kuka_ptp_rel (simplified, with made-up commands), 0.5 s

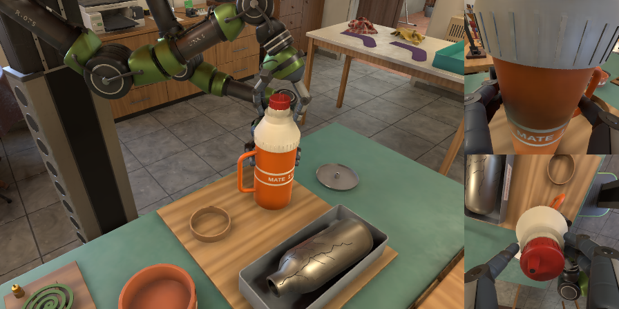R joints -39 39 79 -20 -84 -152, 609 155 1146, 0 0 -100, -99 -11 0, 70, tips 0 -44 146, 12 42 147, -12 42 147. L joints 18 13 66 78 -104 -7, 604 154 1003, 66 -73 -19, -74 -67 0, 96, tips 0 55 145, 12 -58 146, -12 -58 146. Torso joints 764. Base. Camera 936 -453 1520, -49 64 -59, 80 61 -1

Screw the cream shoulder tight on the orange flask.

R: PTP_REL {A1 0.28, A2 -0.39, A3 0.93, A4 1.68, A5 0.31, A6 -2.49}
R: GRIP(54.3)
R: SET_thumb({thumb_x 0.0, thumb_y 8.8, thumb_z -1.0})
R: SET_index({index_x 0.0, index_y -3.1, index_z -0.9})
R: SET_middle({middle_x 0.0, middle_y -3.2, middle_z -0.9})
L: PTP_REL {A1 0.06, A2 1.37, A3 -1.95, A4 -0.82, A5 -1.74, A6 -1.41}
L: GRIP(80.9)
